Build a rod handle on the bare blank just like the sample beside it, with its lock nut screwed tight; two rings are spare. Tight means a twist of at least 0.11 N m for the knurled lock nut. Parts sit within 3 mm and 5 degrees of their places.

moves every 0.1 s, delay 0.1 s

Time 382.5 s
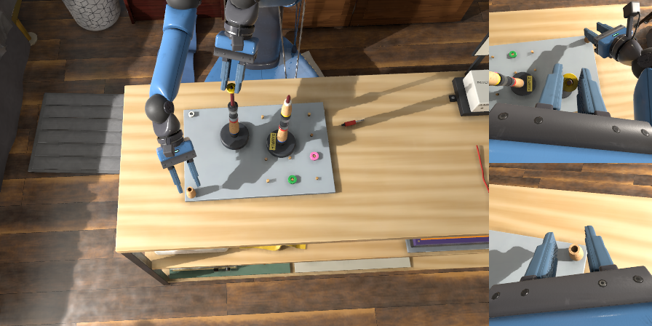C569 R462804348529564429408500462040e458747466 L491750393485579440403500524024e544745480

R499524499 L500534500
R500523500 L500531500
R500520501 L500524500
R500514501 L500515501
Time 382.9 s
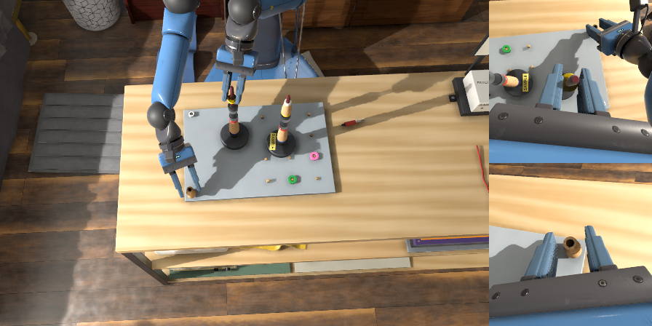C569 R461814348529564429408500462040e457745462 L491763393485579440403500525024e548748484

R500509501 L500508500
R499504500 L500504500
hold
R500500500
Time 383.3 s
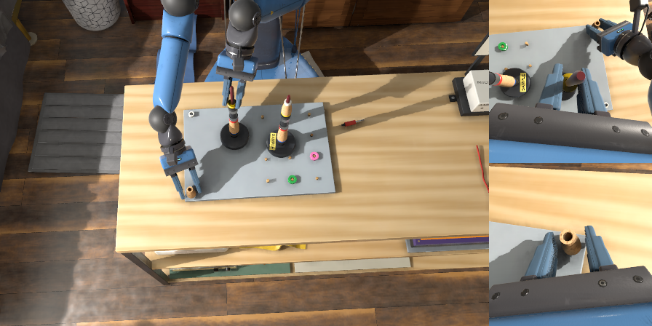C569 R461818348529564429408500462040e457743459 L491768393485579440403500525024e549749485

R501500500500500500460 L500500500500500500516
hold
R500500500
hold
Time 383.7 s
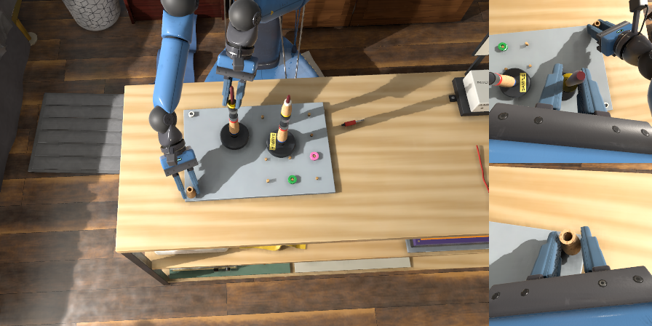C569 R461818348529564429408500462026e457743459 L491768393485579440403500525024e549749485

hold
hold
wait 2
R500492500 L502499508
R500482501 L505499516
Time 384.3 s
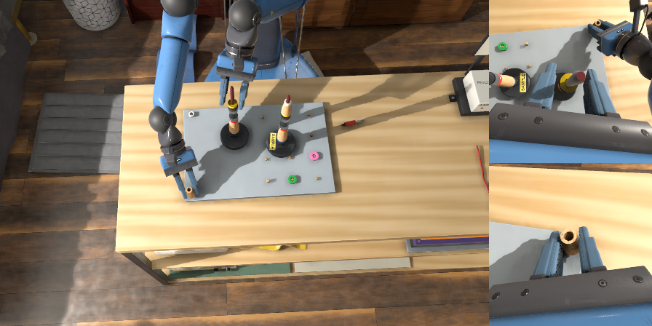C569 R461818348529564429408500462025e457743459 L491768393485579440403500525040e549749485

R502469506500500499500 L513502526498499500500
R505459513500499498500 L521507532495497501500
R507454522499496497500 L529517528491495502500
R508454528498494497500 L535527519488495502500
